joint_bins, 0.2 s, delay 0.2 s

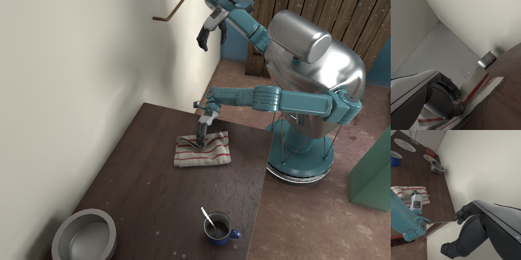R joints 161 41 -73 104 -79 109 -114, 500 -172 296, 0 0 -100, 100 0 0, 60, tips 15 9 124, 21 84 126, 4 84 125. L joints 136 -19 -128 75 63 -115 134, 674 47 26, 47 55 -69, -44 -53 -72, 19, tips 15 -30 124, 21 -64 126, 4 -65 125. Torso joints 23. Camera 925 627 903, -23 -58 -78, -90 43 -5

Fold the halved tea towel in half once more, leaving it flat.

128 128 128 128 128 128 128 159 128 128 128 128 128 128 128 128 128 129 128 129 128 128 128 127 58 128 128 128 128 128 128 128 128 128 128
